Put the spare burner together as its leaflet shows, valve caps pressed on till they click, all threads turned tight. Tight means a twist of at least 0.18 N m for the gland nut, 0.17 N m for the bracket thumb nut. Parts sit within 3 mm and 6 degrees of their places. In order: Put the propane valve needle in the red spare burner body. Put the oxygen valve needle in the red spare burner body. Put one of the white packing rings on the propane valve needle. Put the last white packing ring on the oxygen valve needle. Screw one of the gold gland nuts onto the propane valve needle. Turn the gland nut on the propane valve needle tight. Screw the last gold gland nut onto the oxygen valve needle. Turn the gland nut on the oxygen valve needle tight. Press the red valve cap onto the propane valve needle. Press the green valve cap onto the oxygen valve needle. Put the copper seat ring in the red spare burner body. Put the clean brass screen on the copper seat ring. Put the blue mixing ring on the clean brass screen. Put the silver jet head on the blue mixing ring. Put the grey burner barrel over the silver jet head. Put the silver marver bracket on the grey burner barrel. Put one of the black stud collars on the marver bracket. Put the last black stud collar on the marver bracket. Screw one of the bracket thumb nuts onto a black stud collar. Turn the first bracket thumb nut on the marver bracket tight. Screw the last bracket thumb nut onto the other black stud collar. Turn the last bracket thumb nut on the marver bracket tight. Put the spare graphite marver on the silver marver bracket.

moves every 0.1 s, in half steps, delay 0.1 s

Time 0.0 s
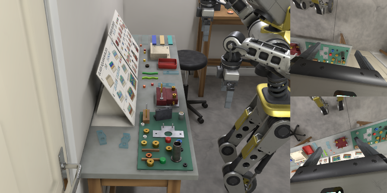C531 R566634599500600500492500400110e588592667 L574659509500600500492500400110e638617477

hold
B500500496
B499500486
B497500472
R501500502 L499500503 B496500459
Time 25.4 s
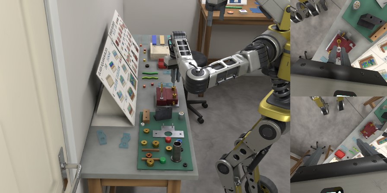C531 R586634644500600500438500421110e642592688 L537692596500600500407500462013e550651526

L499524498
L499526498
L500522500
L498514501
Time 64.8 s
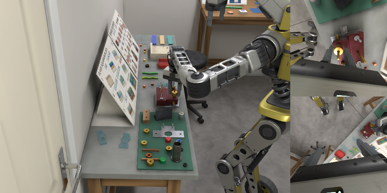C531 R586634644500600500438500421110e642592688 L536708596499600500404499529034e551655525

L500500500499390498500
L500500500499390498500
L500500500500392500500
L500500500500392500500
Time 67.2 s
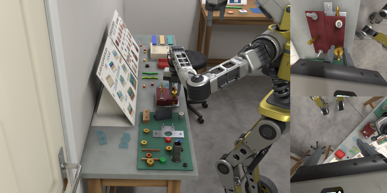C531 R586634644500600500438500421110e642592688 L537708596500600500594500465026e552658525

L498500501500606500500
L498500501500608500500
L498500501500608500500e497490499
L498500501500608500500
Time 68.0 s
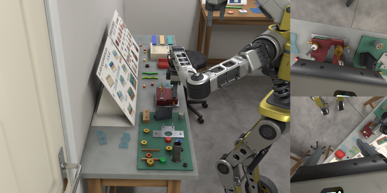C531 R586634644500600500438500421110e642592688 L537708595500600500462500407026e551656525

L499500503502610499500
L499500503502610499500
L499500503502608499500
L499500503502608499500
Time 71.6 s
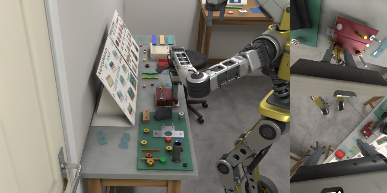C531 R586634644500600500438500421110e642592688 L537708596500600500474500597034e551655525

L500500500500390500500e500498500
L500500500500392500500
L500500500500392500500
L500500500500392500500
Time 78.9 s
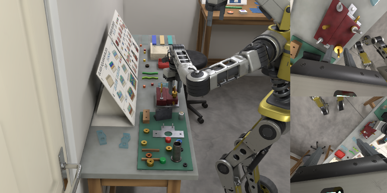C531 R586634644500600500438500421110e642592688 L537703596500600500592500539033e551652525

L498434494500494500500
L496436484500484500503
L489452461499468498500
L482474436499452498500
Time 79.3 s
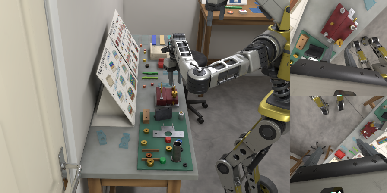C531 R586634644500600500438500421110e642592688 L536690592500600500586500550036e552648522

L476498415500438500500
L474514405500430500500
L473522401500424500500
L473522401500424500500
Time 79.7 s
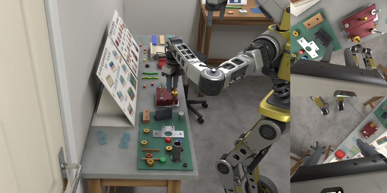C531 R586634644500600500438500421110e642592688 L530692572500600500551500586036e563642508

L473522401500424500500
L472524399500424500500
L472524399498424501500e550476468
L473522401498424501500e542484475
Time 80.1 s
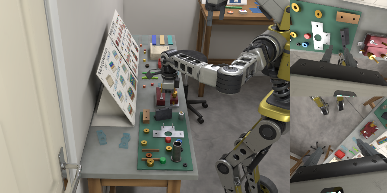C531 R586634644500600500438500421110e642592688 L524697550500600500496500600036e575635500

L473522401500424500500
L475524400500424500500
L473524401498424501500
L473522401498424501500
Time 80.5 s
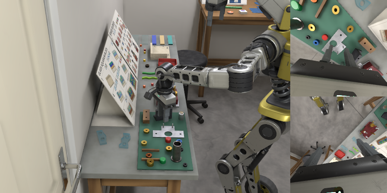C531 R586634644500600500438500421110e642592688 L518702526500600500437500577036e581632497

L472522399500424500500
L473522401500424500500
L473524401498424501500
L474524403498426501500
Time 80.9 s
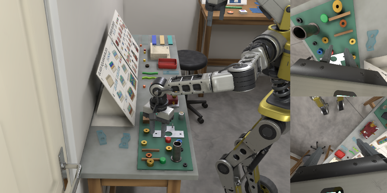C531 R586634644500600500438500421110e642592688 L513707507500600500407500537036e581632497

L475522407500432500500
L477518417500442500500
L481514434498460501500
L487510454498478501500
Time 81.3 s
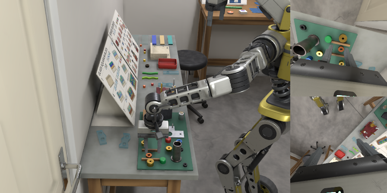C531 R586634644500600500438500421110e642592688 L508711490500600500400500495036e576635499

L493506471498490501500
L496504484498496501500
L498502494500498500500
hold
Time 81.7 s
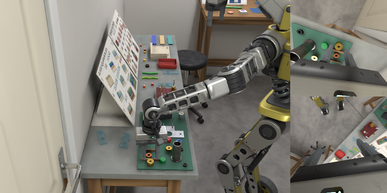C531 R586634644500600500438500421110e642592688 L507712485500600500401500490036e574636500

L500500500
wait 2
L500508500
L500516500
L500526500
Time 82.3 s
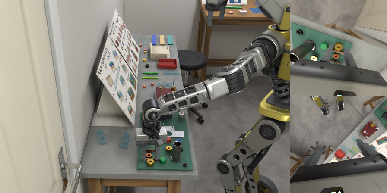C531 R586634644500600500438500421110e642592688 L507714485500600500401500490036e574637500

L500530500
L500526500
L500518500
hold
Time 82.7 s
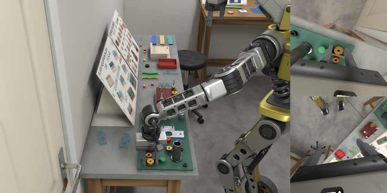C531 R586634644500600500438500421110e642592688 L507719485500600500401500490036e572638501

hold
L500500500
L500500500499500503463
hold
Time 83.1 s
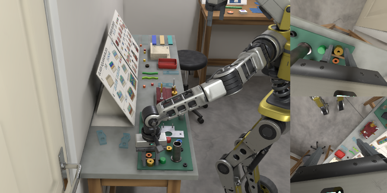C531 R586634644500600500438500421110e642592688 L507719485500600500401500490025e572638501

L500500500500500500500
hold
hold
hold
L501486502500498500500
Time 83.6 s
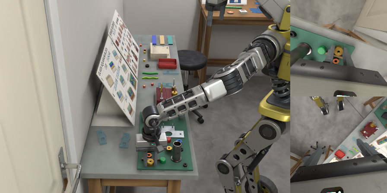C531 R586634644500600500438500421110e642592688 L507719485500600500401500490025e572638501

L501470504
L505448513500494500500
L507432529500490500500
L513438557500486500500e532480483
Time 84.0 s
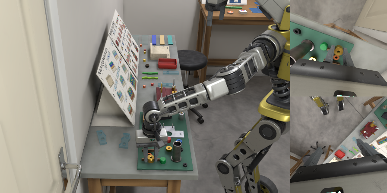C531 R586634644500600500438500421110e641592688 L508711488500600500401500486025e577634499

L519454583502482499500e533484485
L522472597502480499500
L523482600501478497500
L524488602501478497500
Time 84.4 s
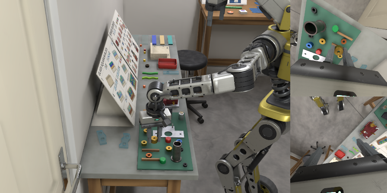C531 R586634644500600500438500421110e641592688 L512702505499600500404499473025e582631496

L524488602500480500500
L524486602500480500500
L525486604502478499500
L524488602502478499500
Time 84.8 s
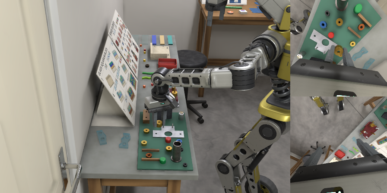C531 R586634644500600500438500421110e641592688 L517699527499600499409499459025e580631497

L524488602502480499500
L524486602502480499500
L524486602500478500500
L524486602500478500500
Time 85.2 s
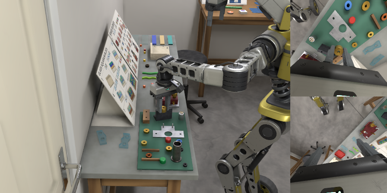C531 R586634644500600500438500421110e642592688 L522696549499600500416499445025e573635501

L524486602502478499500
L524486602502480499500
L524486602499480498500
L522486603499478498500
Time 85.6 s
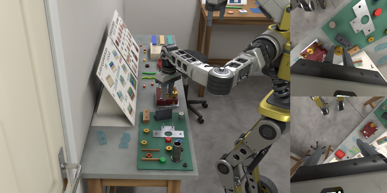C531 R586634644500600500438500421110e642592688 L527693571500600500426500433025e561644510

L522488603500478500500e441538574
L524488602500480500500e446528576
L526486601502480499500
L522486597502482499500
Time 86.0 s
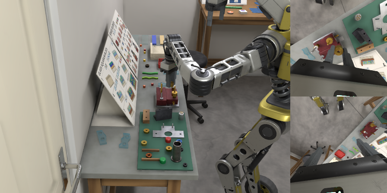C531 R586634644500600500438500421110e642592688 L532691593500600500437500422025e549651528

L520488586500484500500
L517492566500488500500e476500565
L512494549e484488542
L507496529
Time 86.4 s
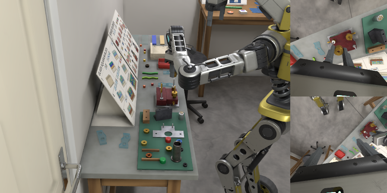C531 R586634644500600500438500421110e642592688 L536688610500600499446500416025e543652542

L504498516500498500500
hold
hold
hold
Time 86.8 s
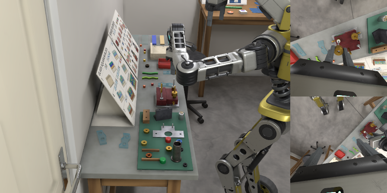C531 R586634644500600500438500421110e642592688 L537688613500600500447500415025e542652544

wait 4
L500508500
L501520502
L501536502
L501546502
